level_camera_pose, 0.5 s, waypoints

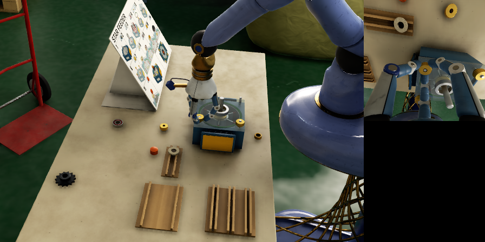R 88 882 1158, 1 100 -1, 47 1 88, 20, tips 0 -16 146, 16 8 145, -17 10 145. Base. Camera 980, 3 61 79, 100 -4 0
R522720539501600499547501588020t500500500i500500500m500500500 B500500500

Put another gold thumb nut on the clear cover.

R523721540501600499599499490005t502518490i479488487m517486490
